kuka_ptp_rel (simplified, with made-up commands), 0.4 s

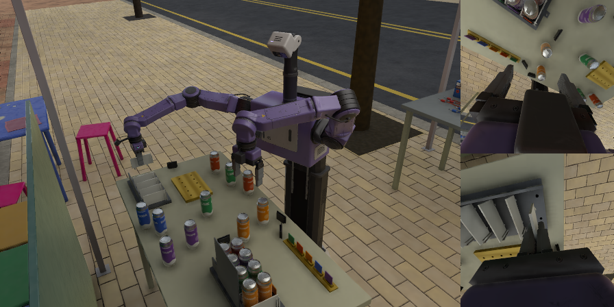R joints 117 71 46 65 78 94 -19, 496 -603 118, -1 1 -100, -34 -94 -1, 7. L joints 145 25 46 91 -12 -97 72, 503 139 331, 0 0 -100, 0 -100 0, 94. Torso joints 741. Base. Camera 1323 878 1057, -62 -62 -49, -68 73 -6

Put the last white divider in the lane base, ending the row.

R: PTP_REL {A1 -3.85, A2 -1.64, A3 0.45, A4 -3.00, A5 3.22, A6 -2.91, A7 -0.54}
R: GRIP(0.1)
L: PTP_REL {A1 -0.07, A2 0.00, A3 -0.01, A4 -0.06, A5 -0.02, A6 0.01, A7 -0.05}
